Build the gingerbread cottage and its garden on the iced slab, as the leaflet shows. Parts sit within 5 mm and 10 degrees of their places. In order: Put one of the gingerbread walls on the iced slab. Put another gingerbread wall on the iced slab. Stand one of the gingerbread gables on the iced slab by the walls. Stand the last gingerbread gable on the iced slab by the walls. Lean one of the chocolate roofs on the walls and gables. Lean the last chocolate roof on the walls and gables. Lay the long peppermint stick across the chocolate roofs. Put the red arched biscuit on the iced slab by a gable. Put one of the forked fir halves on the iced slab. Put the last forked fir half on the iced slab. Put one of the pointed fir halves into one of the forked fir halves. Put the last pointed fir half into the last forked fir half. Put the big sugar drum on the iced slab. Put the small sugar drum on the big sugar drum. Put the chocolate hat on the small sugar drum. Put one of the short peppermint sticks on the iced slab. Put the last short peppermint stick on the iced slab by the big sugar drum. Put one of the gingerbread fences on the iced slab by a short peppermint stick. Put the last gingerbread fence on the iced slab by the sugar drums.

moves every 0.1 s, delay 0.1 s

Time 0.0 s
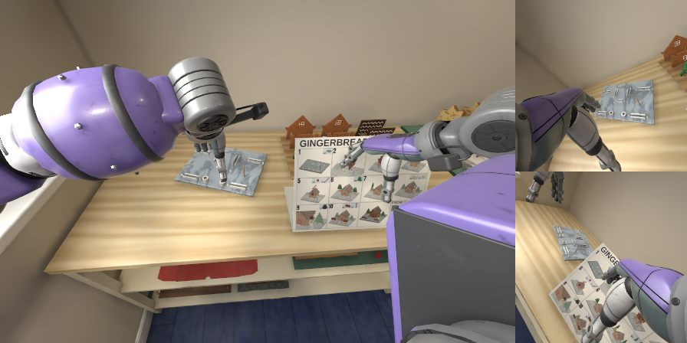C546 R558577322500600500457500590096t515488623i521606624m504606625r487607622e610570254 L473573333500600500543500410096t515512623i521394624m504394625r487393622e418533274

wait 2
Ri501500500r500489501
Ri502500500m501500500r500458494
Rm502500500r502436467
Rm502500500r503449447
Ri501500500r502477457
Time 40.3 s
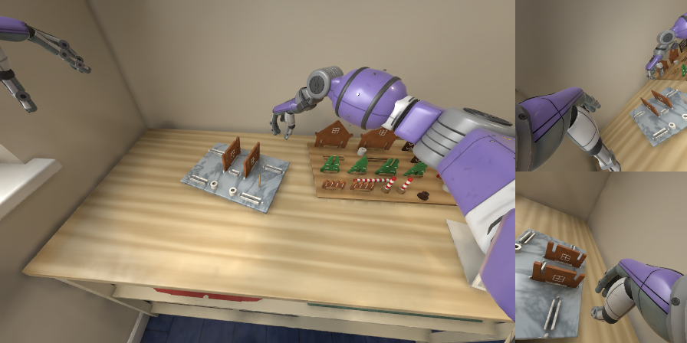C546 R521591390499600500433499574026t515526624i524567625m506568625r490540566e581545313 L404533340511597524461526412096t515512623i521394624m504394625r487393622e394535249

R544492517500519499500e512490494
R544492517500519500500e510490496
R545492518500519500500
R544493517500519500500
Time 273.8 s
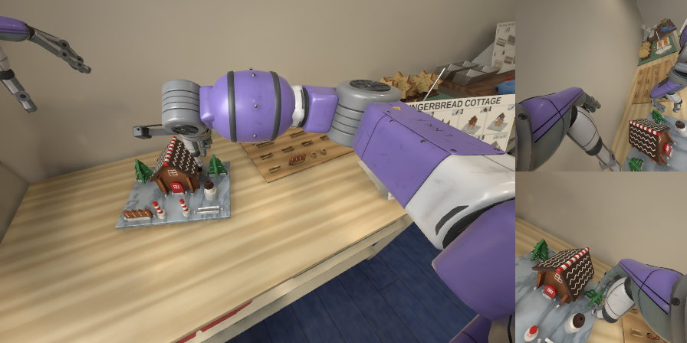C546 R461585349499600501478499598024t515527625i524566626m506566625r490540566e543538323 L404533340511597524461526412096t515512623i521394624m504394625r487393622e394535249

R548511523500496499500e546499494
R547511523499496500500e545499491
R547512523499496500500e542500489
R547511523500496500500
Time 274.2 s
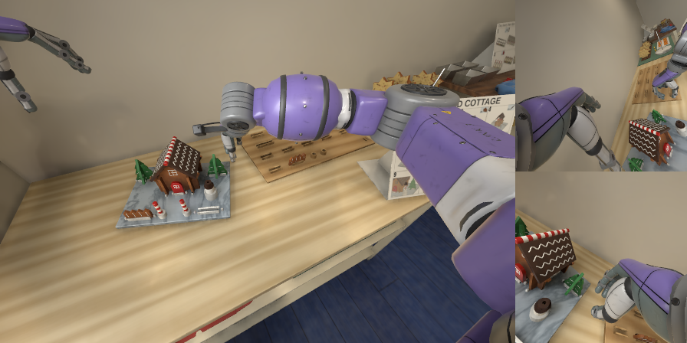C546 R481589359500600501471499596024t515527625i524566626m506566625r490540566e563539321 L404533341511597524461526412096t515512623i521394624m504394625r487393622e394535249

R547511523500496500500
R547510523500496500500
R548512523500496500500
R548512523500495500500
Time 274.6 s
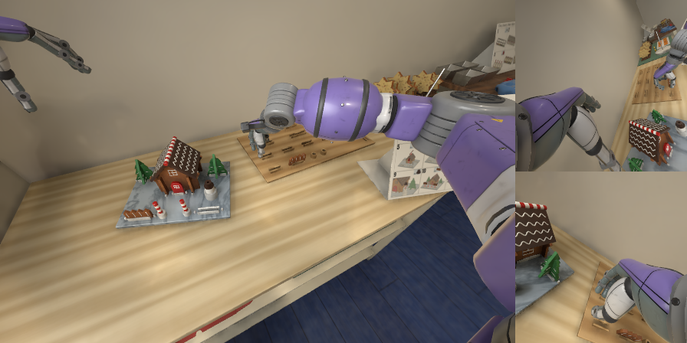C546 R501594368500600501466499594024t515527625i524566626m506566625r490540566e579539315 L404533341511597524461526412096t515512623i521394624m504394625r487393622e394535249

R548511524499495500500e522497487
R546510523500496500500e518495489
R544511522500496500500
R536511517500497500500
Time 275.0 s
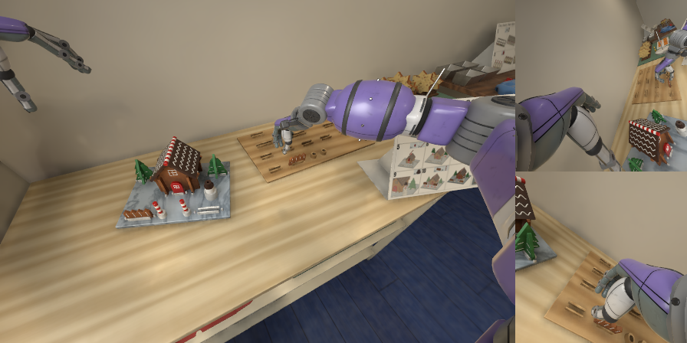C546 R521599378500600500459500591024t515527625i524566626m506566625r490540566e589538309 L404533340511597524461526412096t515512623i521394624m504394625r487393622e394535249

R524511512500498500500
R512509506
R505505503
hold
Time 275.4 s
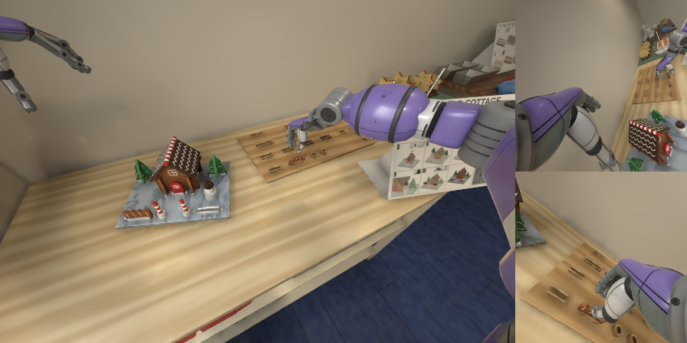C546 R532603384500600500456500590024t515527625i524566626m506566625r490540566e591539307 L404533340511597524461526412096t515512623i521394624m504394625r487393622e394535249

hold
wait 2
R499508499
R499517499
R499524500
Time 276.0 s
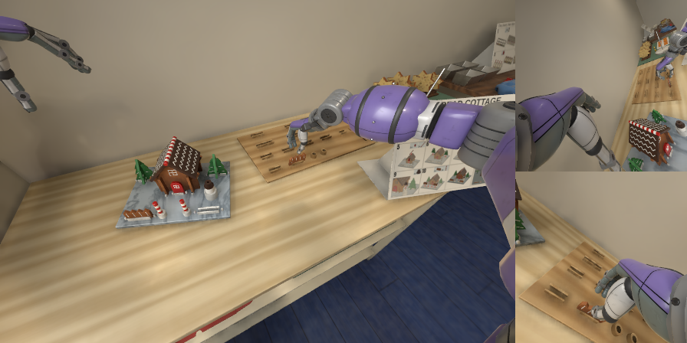C546 R532604384500600500456500590024t515527625i524566626m506566625r490540566e591539307 L404533340511597524461526412096t515512623i521394624m504394625r487393622e394535249

R499525500t500503500i500497500m500498500
R500521500t500505499i500497499
R500516500t501509498i499495499m500497499r500500498
R500508500t500501500i500499500m501500500r500500501
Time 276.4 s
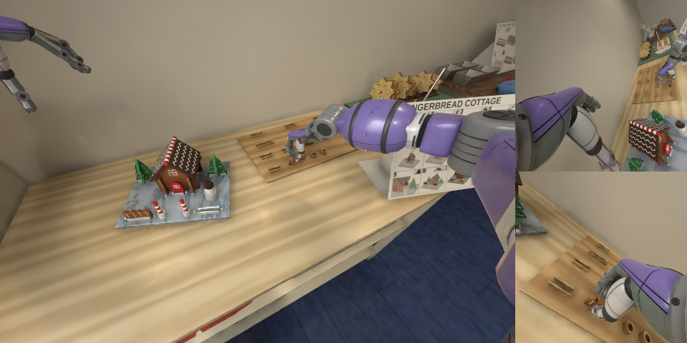C546 R532614384500600500456500590020t515530624i524564625m506565625r490540566e589543308 L404533340511597524461526412096t515512623i521394624m504394625r487393622e394535249

R500503500t500503500i500498500m500499500r500500499
Rt499496501i500501501r500500501
Rt500500501i500498500m500498500
Rt500503500i500495500m500496500
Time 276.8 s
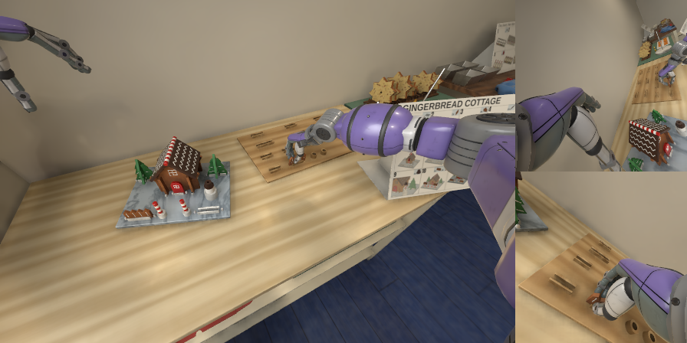C546 R532616384500600500456500590014t515533624i524562625m506563625r490540565e589544308 L404533340511597524461526412096t515512623i521394624m504394625r487393622e394535249

Rm500496500
Rt500505500i500495500m500496500
Rt500504500i500495500m500496500
Rt500502500i500495500m500496500
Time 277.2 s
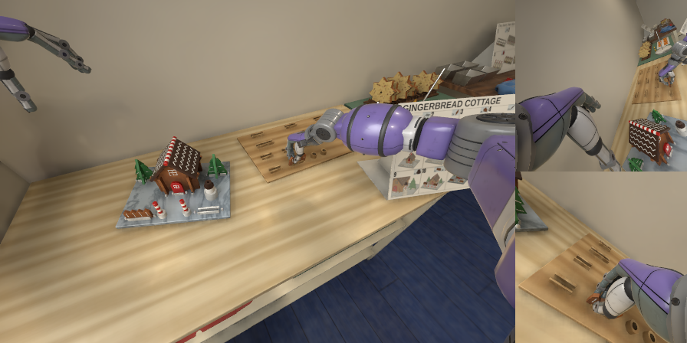C546 R532616384500600500456500590008t515535624i524558625m506560625r490540566e589544308 L404533340511597524461526412096t515512623i521394624m504394625r487393622e394535249

Rt500499500i500500499m500495501
Rt500502499i500497499m499500500
Rt500508498i499496499m500499499
Rt501513496i499494498m500498497r500500497
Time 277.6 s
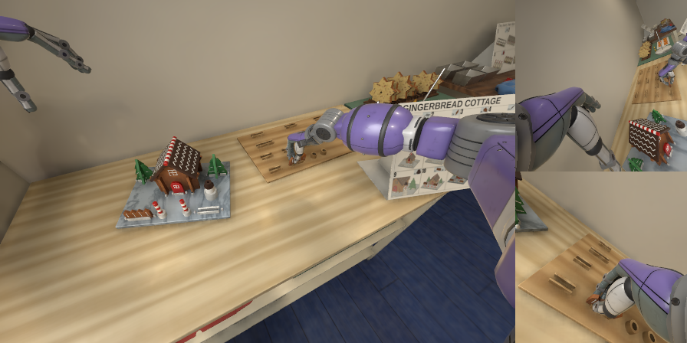C546 R532616384500600500456500590006t515535625i524556626m506556626r490540566e589544308 L404533340511597524461526412096t515512623i521394624m504394625r487393622e394535249

R500498500t501514496i498493498m500495498
R500490499t501512496m499495497r500500497
R497481498i498492497r500500497
R484478489500502500500e502489501
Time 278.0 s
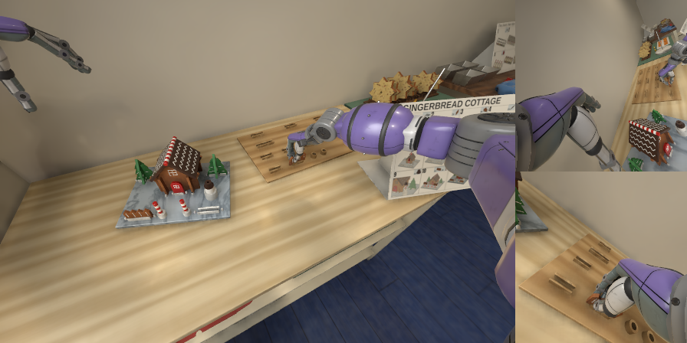C546 R532616384500600500456500590003t515538624i524556626m506557625r490540563e589544308 L404533340511597524461526412096t515512623i521394624m504394625r487393622e394535249

R470481479500504500500m500495498r500500497e498493503
R461486472500505500500e495497504
R457490470500505500500t502512496i499494498r500501497
R457491470500505500500
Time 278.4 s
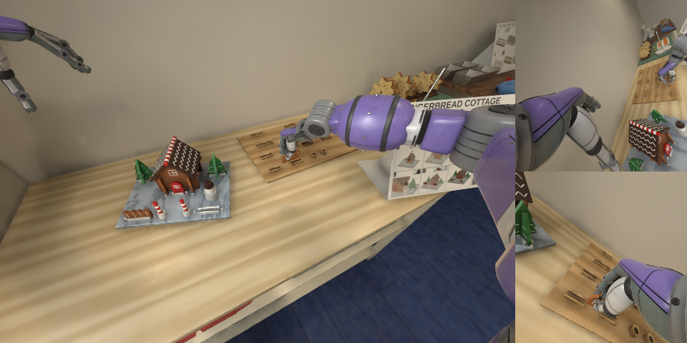C546 R521607376500600500461500592003t514537624i524555626m506557625r490540560e589541309 L404533341511597524461526412096t515512623i521394624m504394625r487393622e394535249

R456491469500506500500
R457491469499506500500i498493497r500501498
R457492470499505500500
R456492470500505500500e468504515
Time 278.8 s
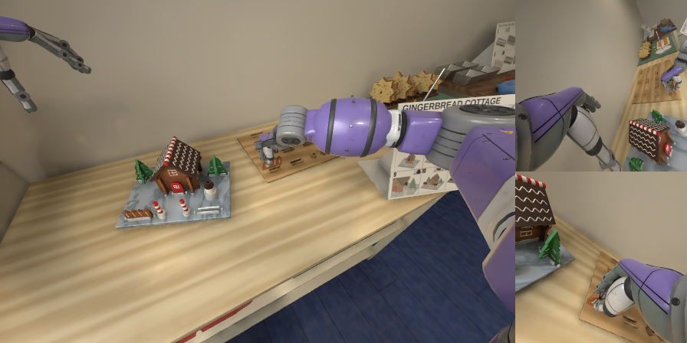C546 R504603363500600500468500595003t515537624i524555626m506557625r490542557e582543313 L404533341511597524461526412096t515512623i521394624m504394625r487393622e394535249

R457492470500505500500e465503514
R458492470500505500500e462504513
R458493469500505500500e457505511
R457494469499506499500e453506510
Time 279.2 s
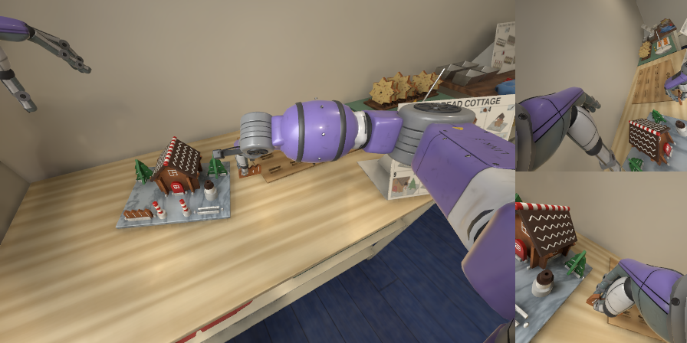C546 R488600352500600500475500597003t515537624i524555625m506557625r490542556e567545319 L404533341511597524461526412096t515512623i521394624m504394625r487393622e394535249

R457495470500506500500e452506507
R457502469500505500500e450508503
R458507470500505500500e450510498
R466519476500504500500e459513495
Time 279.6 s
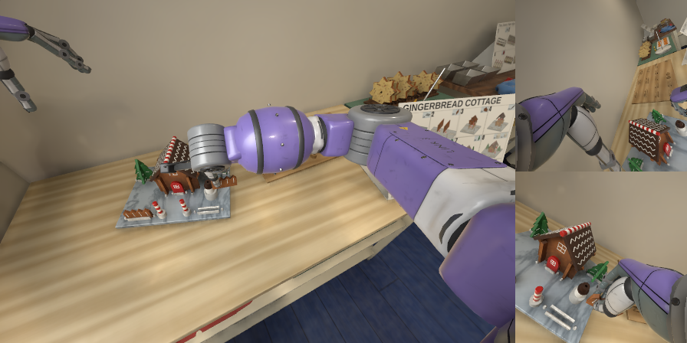C546 R469598339500600500483500599003t515537624i524555625m506557625r490542556e547548321 L404533340511597524461526412096t515512623i521394624m504394625r487393622e394535249

R476529482500503500500e470519492
R488528490e484517493
R495521496e494511495
R499512500
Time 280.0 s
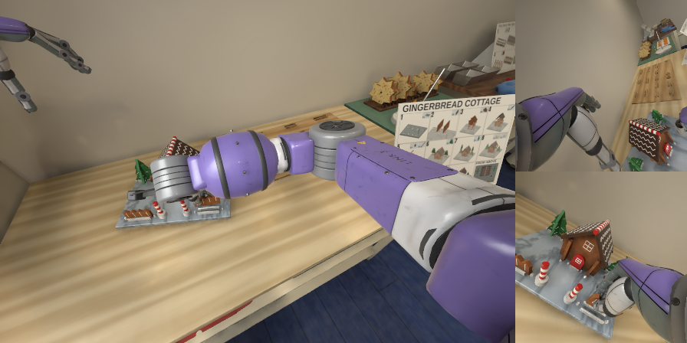C546 R456608329500600500489500599003t515537624i524555625m506557625r490542556e534554319 L404533341511597524461526412096t515512623i521394624m504394625r487393622e394535249

hold
hold
R501500500
hold
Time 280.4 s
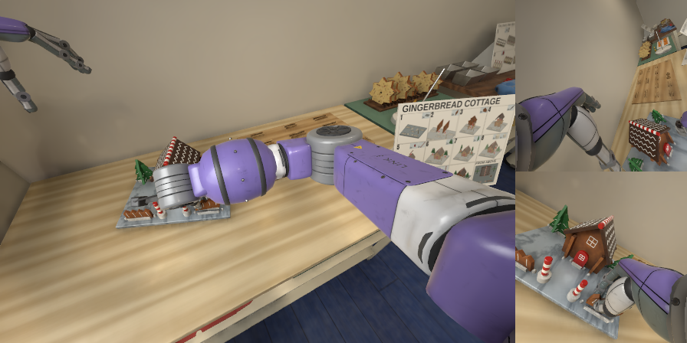C546 R456611329500600500488500599003t515537624i524555625m506557625r490542556e533556318 L404533341511597524461526412096t515512623i521394624m504394625r487393622e394535249

hold
hold
R500501500500502500500
R500501500500504500500
R500501500500504500500t503511496i499493498m500494497r500501500
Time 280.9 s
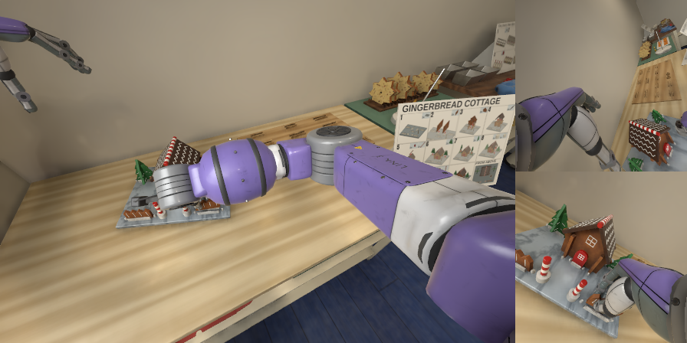C546 R456612329500600500490500600003t515537624i524555625m506557625r490542556e533556318 L404533341511597524461526412096t515512623i521394624m504394625r487393622e394535249

R500501500501504500500
R500504500
R500508500
R500510500
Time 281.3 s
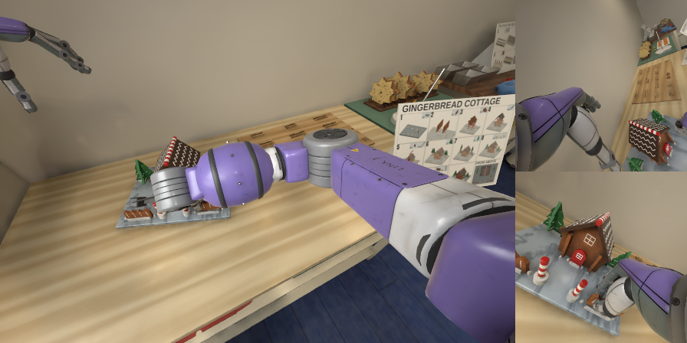C546 R456613329500600501495499600003t515537624i524555626m507556625r490543556e532557318 L404533341511597524461526412096t515512623i521394624m504394625r487393622e394535249

R500509500
hold
R500502500
hold
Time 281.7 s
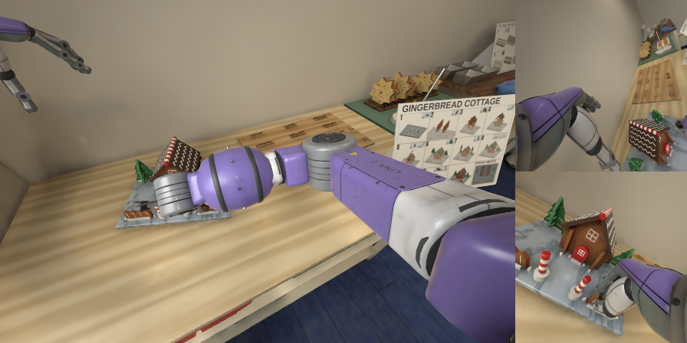C546 R456616329500600501495499600003t515537624i524555626m507556625r490543556e532559317 L404533341511597524461526412096t515512623i521394624m504394625r487393622e394535249

hold
hold
Rt501506499i499497499m500497499
Rt500499500i500499500m500499500
Ri500501500m500501500
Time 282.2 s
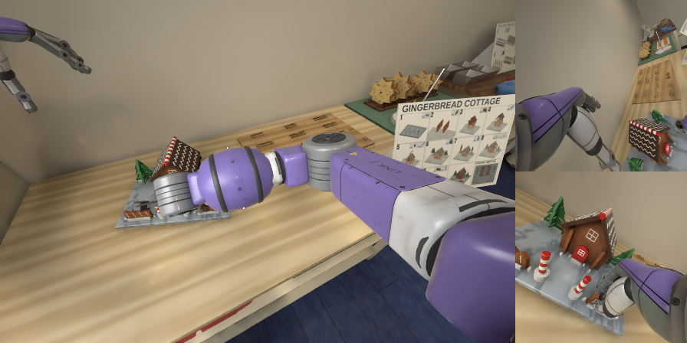C546 R456616329500600501495499600004t515537624i524555626m507557625r490543556e532559317 L404533341511597524461526412096t515512623i521394624m504394625r487393622e394535249

Rt500499500i500502500m500502500
Rt500499500i500503500m500503500
Rt500497500i500503500m500503500
Rt500494500i500508500m500505500r500498504
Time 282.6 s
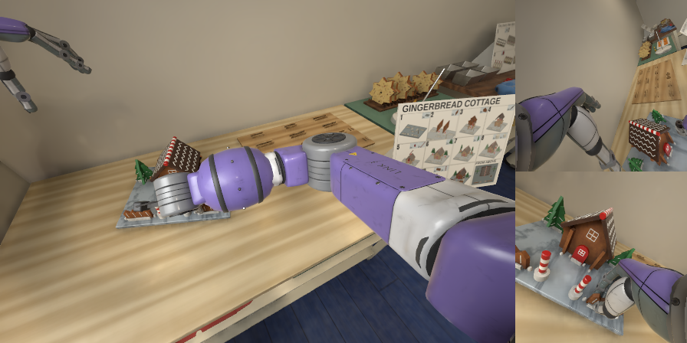C546 R456616329500600501495499600008t515535624i525557626m507559625r490543556e532559317 L404533341511597524461526412096t515512623i521394624m504394625r487393622e394535249

Rt500496500r500499505
Ri499504499r500499505
Rr500499505
R500494500r500499505
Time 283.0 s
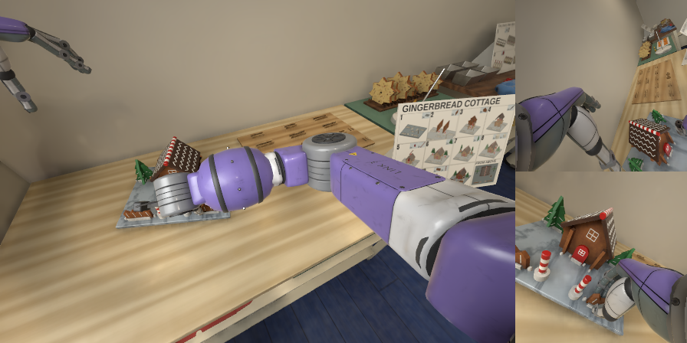C546 R456616329500600501495499600018t515530624i524564626m507563625r490542561e532559317 L404533341511597524461526412096t515512623i521394624m504394625r487393622e394535249

R500483500r500499504
R502469501t500495500i500505500m499505500e501483507
R505457502499500499500t500489500i500511500m499511500e503477509
R514454505498499496500t500488500i500512500m500512500e510475509
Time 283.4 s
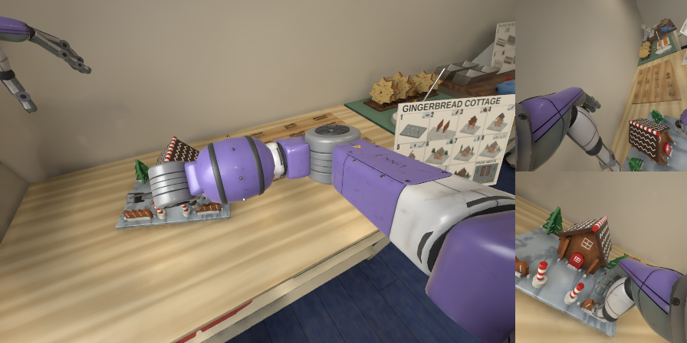C546 R457607329500600501495499600023t515528625i524566625m506566625r490540566e532555318 L404533340511597524461526412096t515512623i521394624m504394625r487393622e394535249

R526456508497498494500m500508500e519474509
R537466511496497491500e528476508
R545475514496496489500e533480506
R550482516496496488500e537484503
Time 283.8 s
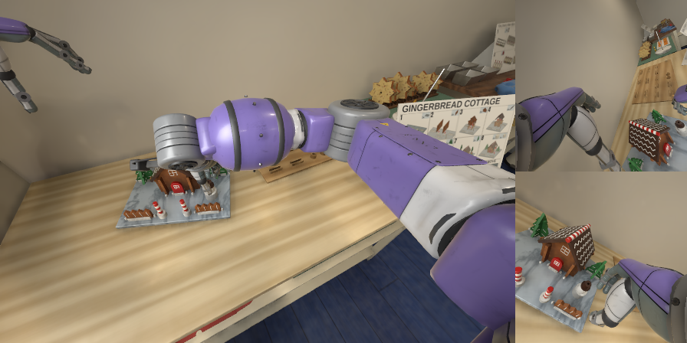C546 R467592332507600498492503600043t515518624i524576625m506576625r490540566e540545322 L404533341511597524461526412096t515512623i521394624m504394625r487393622e394535249

R551489516495496488500e538486500
R553492517495496488500e539486498
R552495516495496488500
R552497516495496488500
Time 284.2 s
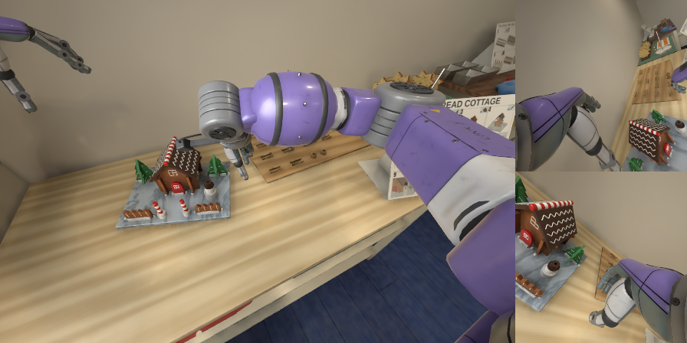C546 R489585339524597493487511599043t515518624i524576625m506576625r490540566e556539322 L404533341511597524461526412096t515512623i521394624m504394625r487393622e394535249

R552496517495496488500
R553497516495496488500
R553497516495496487500e531490489
R553497516496496487500
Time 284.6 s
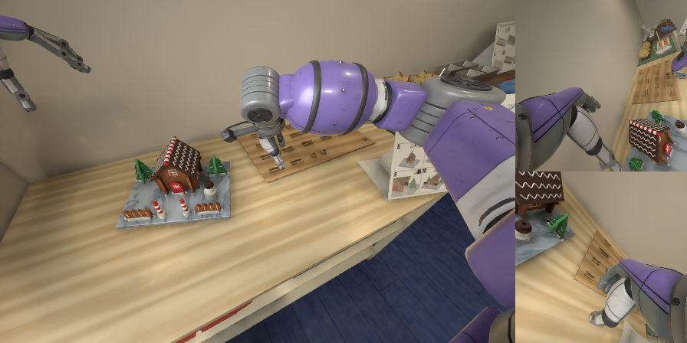C546 R512583345541590488484520597043t515518624i524576625m506576625r490540566e571535319 L404533340511597524461526412096t515512623i521394624m504394625r487393622e394535249

R551496516496496488500
R552497515495496488500
R552497516495496488500
R552497516496496488500
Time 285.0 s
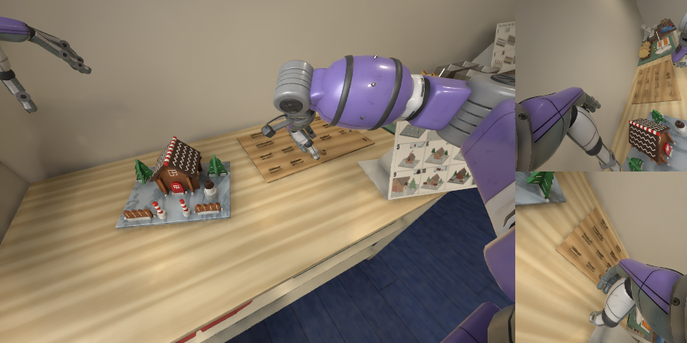C546 R538582353559579485482531593043t515518624i524576625m506576625r490540566e583533314 L404533341511597524461526412096t515512623i521394624m504394625r487393622e394535249

R552497516496496488500
R553497515496496488500e518494487
R553497515495496488500
R553497515495496488500
